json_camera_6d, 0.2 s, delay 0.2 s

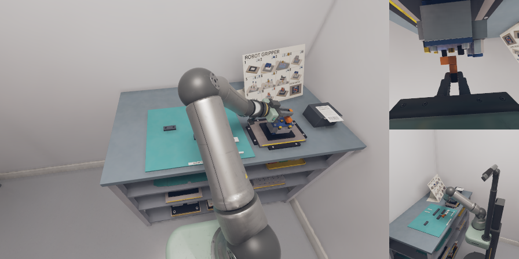R 427 -80 752, 97 5 23, -12 -75 65, 16. Base. Head -9 49. Camera 660, 0 -66 -75
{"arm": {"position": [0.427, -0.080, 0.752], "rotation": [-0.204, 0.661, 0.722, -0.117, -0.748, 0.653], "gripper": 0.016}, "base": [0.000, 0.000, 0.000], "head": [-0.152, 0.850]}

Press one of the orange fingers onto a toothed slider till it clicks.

{"arm": {"position": [0.427, -0.076, 0.757], "rotation": [-0.204, 0.661, 0.722, -0.117, -0.748, 0.653], "gripper": 0.000}, "base": [0.000, 0.000, 0.000], "head": [-0.154, 0.849]}
